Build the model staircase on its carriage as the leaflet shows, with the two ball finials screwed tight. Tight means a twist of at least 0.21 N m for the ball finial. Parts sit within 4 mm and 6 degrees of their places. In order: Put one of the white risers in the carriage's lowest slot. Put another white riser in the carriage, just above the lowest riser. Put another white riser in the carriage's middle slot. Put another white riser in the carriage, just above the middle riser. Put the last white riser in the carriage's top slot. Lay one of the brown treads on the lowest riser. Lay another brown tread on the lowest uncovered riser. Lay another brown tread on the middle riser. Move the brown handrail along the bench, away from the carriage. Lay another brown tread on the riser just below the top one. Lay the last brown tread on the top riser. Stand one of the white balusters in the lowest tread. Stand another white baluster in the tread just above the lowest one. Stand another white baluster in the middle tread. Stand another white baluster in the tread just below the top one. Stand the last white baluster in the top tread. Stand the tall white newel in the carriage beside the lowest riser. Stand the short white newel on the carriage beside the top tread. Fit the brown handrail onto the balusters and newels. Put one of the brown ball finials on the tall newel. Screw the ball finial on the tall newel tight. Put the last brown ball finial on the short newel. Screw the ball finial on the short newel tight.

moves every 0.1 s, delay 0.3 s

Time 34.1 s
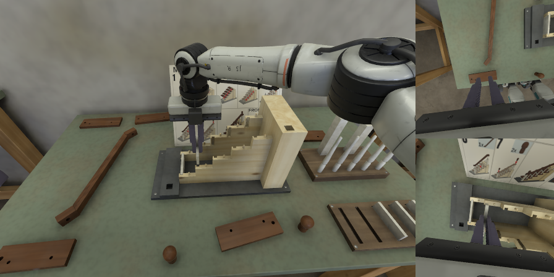C542 R493598352500600501600500505007e552522306 L399570302500600500600500508022e366528240 E495542

hold
R500503499
R499505498
R499505499499500500500
R499503499
R500501499
R502501500
hold
R501501502
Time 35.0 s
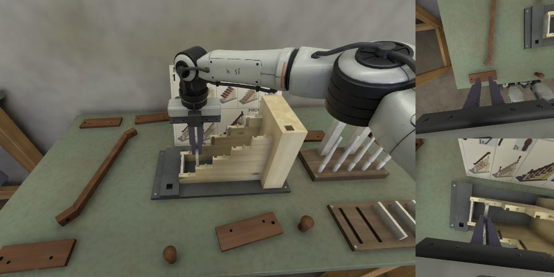C542 R492600351500600500600500506007e552523307 L399570302500600500600500508022e366528240 E495542

R499501502
R498501500
R498502500
R500503500
hold
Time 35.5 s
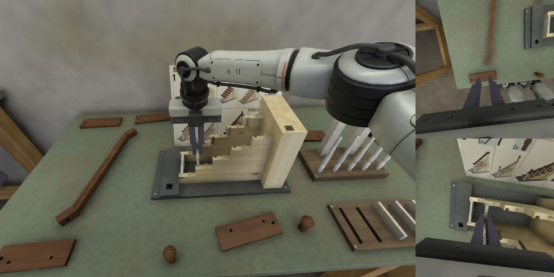C542 R493600352500600500600500505007e552523307 L399570303500600500600500508022e366528240 E495542

hold
R500500500
R500497500
R500495500
R500494499
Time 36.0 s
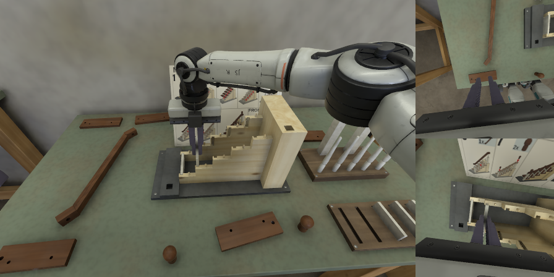C542 R492601352500600500600500505007e552523307 L399570303500600500600500508022e365528240 E495542

R500496499
R500498500
hold
hold
hold
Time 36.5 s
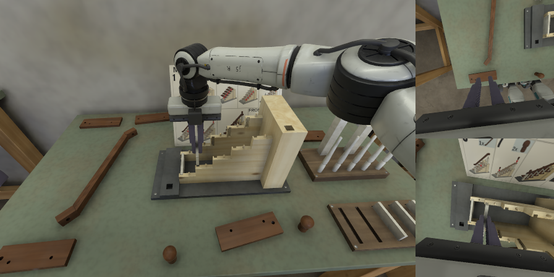C542 R492599352500600500600500506007e552522306 L399570302500600500600500508022e366528240 E495542

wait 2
R500503501
R500506502501500500500
R500505502
R501503501
R500501501
R499501500
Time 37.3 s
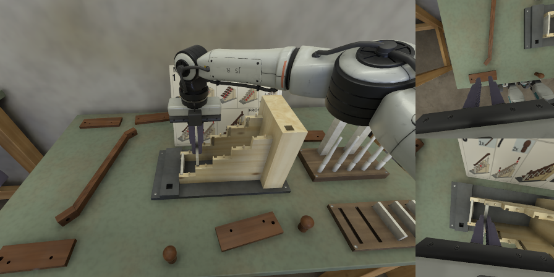C542 R492600352500600501600500506007e552523306 L399570302500600500600500508022e366528240 E495542

R498501499
R499501498
R500501498
R501502499
hold
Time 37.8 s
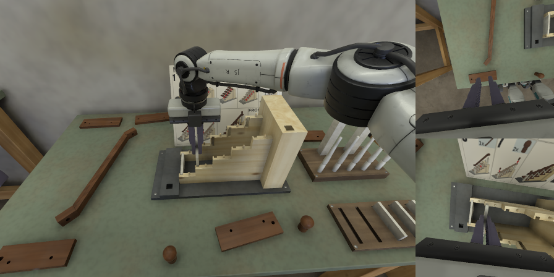C542 R492600352500600501600500506007e551523307 L399570302500600500600500508022e366528240 E495542

R500503500
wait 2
R500501500
R500498500
R500495500
R500493501
hold
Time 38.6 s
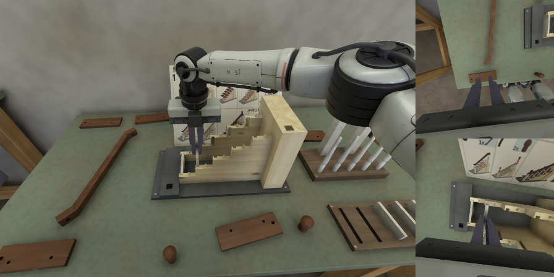C542 R492600352500600501600500506007e552523307 L399570302500600500600500508022e366528240 E495542

hold
R500500500
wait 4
R501501499
R501503498
R500504498
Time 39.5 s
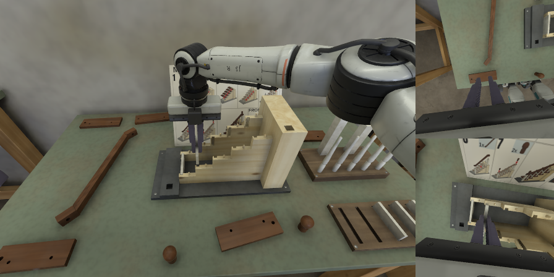C542 R492599352500600501600500506007e552522306 L399570302500600500600500508022e366528240 E495542

R500503499
R500502499
R500502499499500500500
hold
R501501500
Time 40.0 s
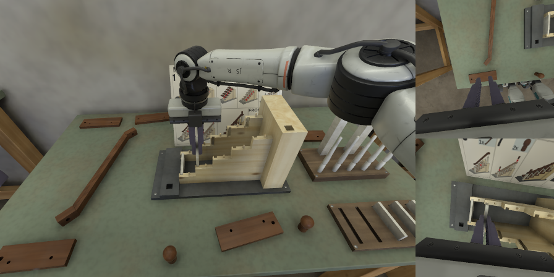C542 R492600351500600501600500506007e553522307 L399570302500600500600500508022e366528240 E495542

R501501501
R501501502
R499501502
R498501501
R499502499
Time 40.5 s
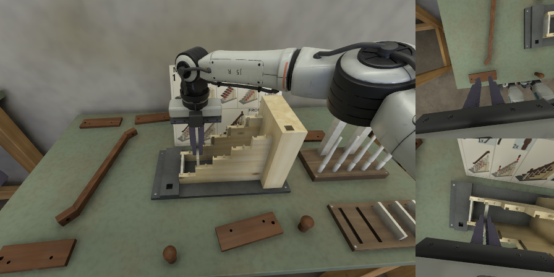C542 R493600351500600500600500505007e552523307 L399570302500600500600500508022e366528240 E495542

R500502499
R501501499
hold
R500500500
hold
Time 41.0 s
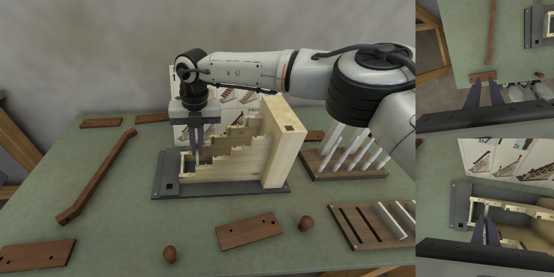C542 R492601351500600500600500506007e552523307 L399570302500600500600500508022e366528240 E495542

R500501500
R500504500
R500509500
R500513500
R500514500
R500513500
R500510500
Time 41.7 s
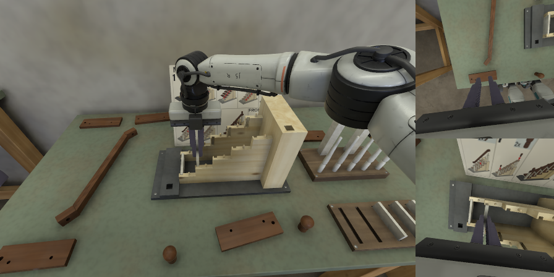C542 R493603351500600500600500505007e552524307 L399570302500600500600500508022e366528240 E495542

R500506500
R500503500500500500515
hold
hold
hold
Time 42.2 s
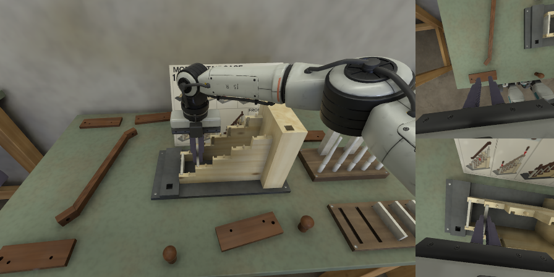C542 R493609351500600500600500505007e552528307 L399570302500600500600500508022e366528240 E495542

hold
hold
R500489500
R500477500
R502466498
R505461495500500500508
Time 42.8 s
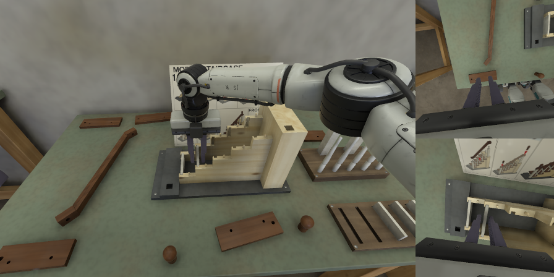C542 R493609351500600500600500506022e552528307 L399570302500600500600500508022e366528240 E495542

R514460488e521471496
R524463478
R534468469
R541472463
R546476461
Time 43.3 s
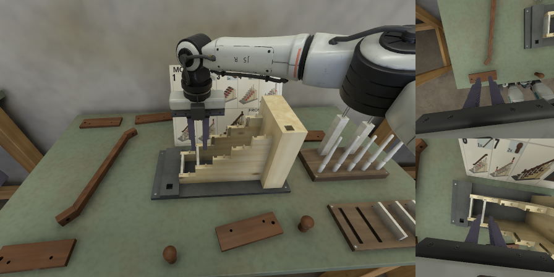C542 R495592349500600500600500506025e557517306 L399570302500600500600500508022e366528240 E495542

R549480462
R554487465
R558495470
R560505476e554507469
R562513481e551513466
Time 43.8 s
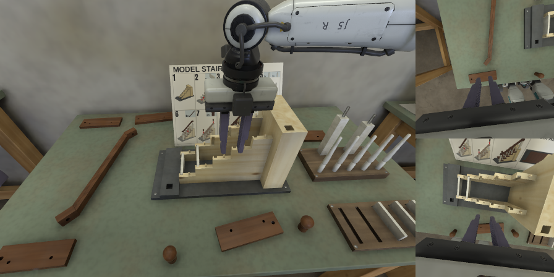C542 R518577330499600501600501506030e586505298 L399570302500600500600500508022e366528240 E495542

R562518486
R561522489
R561524490
R560524490
R560523490
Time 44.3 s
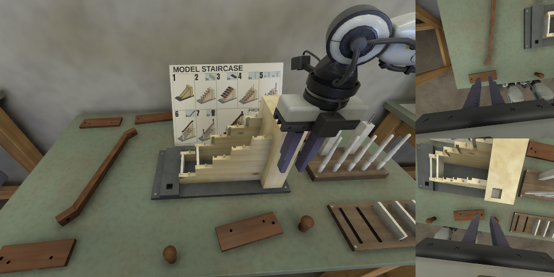C542 R550580317499600501600501506030e616510279 L399570302500600500600500508022e366528240 E495542

R560523491
R561523491
R560523491
R559523491
R557522492
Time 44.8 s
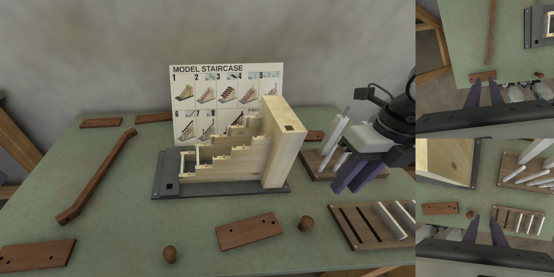C542 R583593312499600500600501506030e634526255 L399570302500600500600500508022e366528240 E495542

R548518493
R536515494
R521515497e499506491
R508515499e500504497
R502509501e500501500
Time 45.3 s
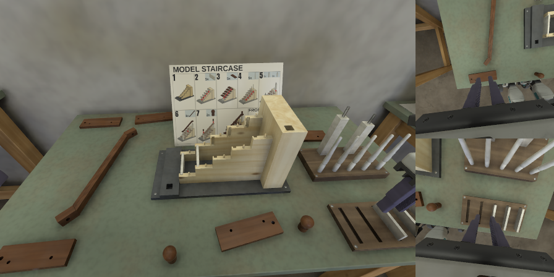C542 R614605307499600500600501506030e638536236 L399570302500600500600500508022e365528240 E495542

Re500500500
hold
hold
hold
hold
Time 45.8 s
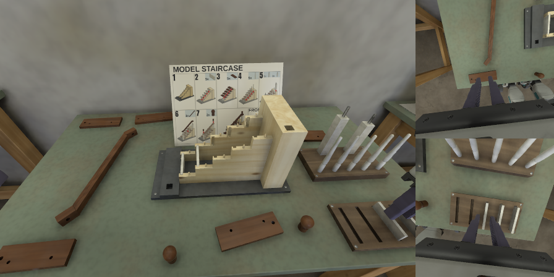C542 R620610306500600500600500506030e638538233 L399570302500600500600500508022e366528240 E495542

hold
R500506500
R500512500
R501516500
R501517500
R500515500
R500512500
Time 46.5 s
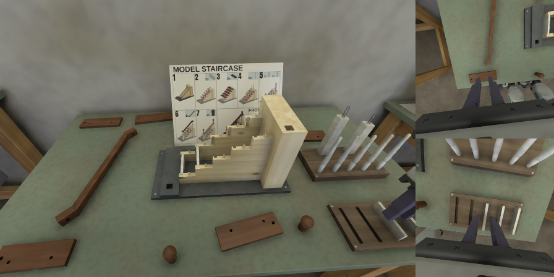C542 R620613306500600500600500505030e638538234 L399570302500600500600500508022e366528240 E495542

R500507500
hold
hold
R500500500500500500470
hold
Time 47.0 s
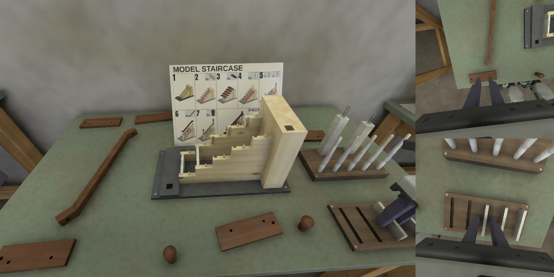C542 R620620306500600500600500506030e638537235 L399570302500600500600500508022e366528240 E495542

hold
hold
hold
hold
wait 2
R499491500
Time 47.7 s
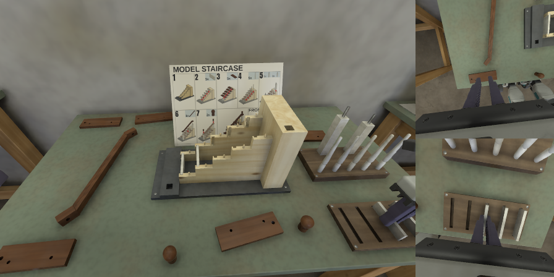C542 R620620306500600500600500506007e638537235 L399570302500600500600500508022e366528240 E495542

R495482500
R481479500
R466480499
R453478498
R445476498
R442475499
